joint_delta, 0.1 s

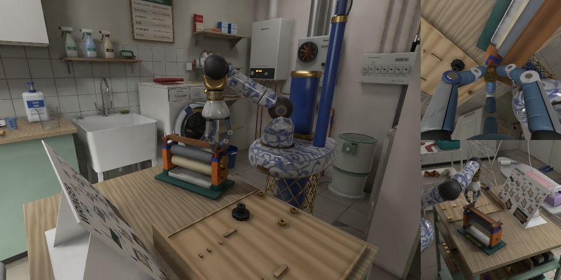R joints 57 60 96 104 -57 88 -145, 481 2 198, -2 2 -100, -97 -23 1, 19, tips 0 -16 146, 16 9 146, -15 9 146. Torso joints 567. Base. Camera 1005 517 444, -66 -69 -30, -72 69 1

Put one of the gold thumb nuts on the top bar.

R503492499508500492553485t500510495i487492493m512492493 B500500500
